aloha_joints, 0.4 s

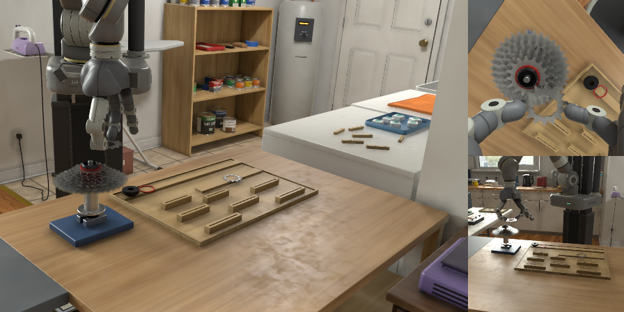R joints 17 31 27 102 -34 60 -160, 601 36 189, -1 0 -100, -95 32 1, 48, tips 0 -38 159, 30 109 170, 0 34 161, -30 108 170. Torso joints 786. Base. Camera 1655 -3 529, -91 27 -32, 26 96 7
[0.305, 0.549, 0.474, 1.777, -0.586, 1.052, -2.799, 0.32, 0.000, -0.038, 0.159, 0.030, 0.109, 0.170, 0.000, 0.034, 0.161, -0.030, 0.108, 0.170, 0.786, 0.000, 0.000, 0.000]

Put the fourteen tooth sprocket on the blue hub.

[0.327, 0.616, 0.436, 1.725, -0.601, 1.025, -2.789, 0.22, 0.000, -0.033, 0.157, 0.030, 0.110, 0.169, 0.000, 0.027, 0.158, -0.030, 0.107, 0.171, 0.786, 0.000, 0.000, 0.000]
